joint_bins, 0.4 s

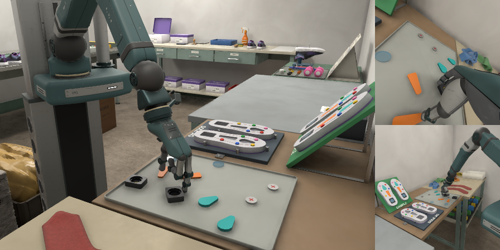R joints -1 43 98 12 0, 642 21 28, -19 0 -98, 98 1 -19, 51, tips 15 2 125, 15 91 125, 6 44 75. Torso joints 624. Camera 1171 -352 388, -74 58 -34, 62 79 0

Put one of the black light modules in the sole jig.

128 124 127 133 128 134 128 128 128 128 128 128 128 128 128 128
